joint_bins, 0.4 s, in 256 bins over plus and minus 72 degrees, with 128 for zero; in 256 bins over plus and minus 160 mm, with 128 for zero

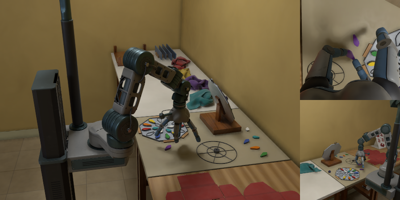R joints 68 -97 14 118 1 50 -37, 409 -2 66, -3 -2 -100, 42 91 -3, 29, tips 0 -24 156, 102 0 154, 0 24 156, -102 0 154. Torso joints 577. Base. Camera 20 -1304 884, 17 89 -42, 98 -19 0

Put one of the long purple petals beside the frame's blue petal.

114 112 128 129 123 132 192 22 128 128 128 126 128 129 128 128 128 130 128 129 128 128 128 128
